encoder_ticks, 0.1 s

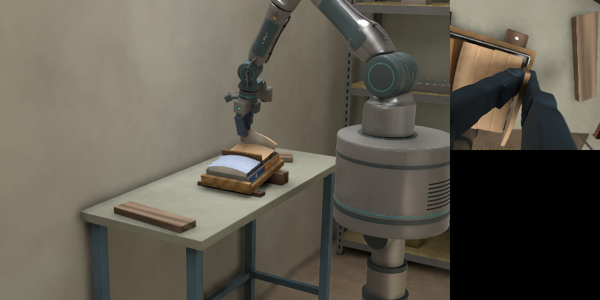R joints -9 43 107 154 -20 14, 610 59 156, 23 -11 -97, 31 -93 18, 5. Torso joints 304. Camera -1168 1606 704, 75 -61 -25, -63 -77 1
1941,2533,3268,3800,1824,2202,5,304

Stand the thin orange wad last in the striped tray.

1944,2552,3263,3781,1839,2220,0,304
